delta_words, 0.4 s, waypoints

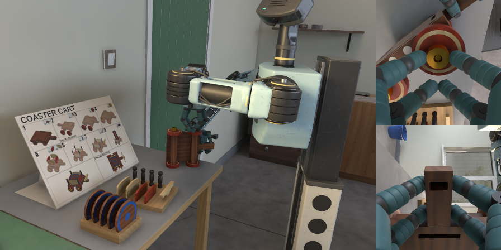R 101 457 1246, 21 0 -98, 0 -100 0, 19, tips 18 -17 130, 19 18 130, -19 18 130, -19 -17 130. L 41 366 1193, 0 100 0, 91 0 -40, 21, tips 19 18 129, 19 -19 130, -19 -8 130, -19 7 130. Base. Camera 533, 2 28 96, 100 -5 0

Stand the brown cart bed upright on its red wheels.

R right 0 tipaway 0 close 15t500526487i501460473m501461475r500540472 L right 0 open 9t500504502i500496501m500485501r500514500 B500500500
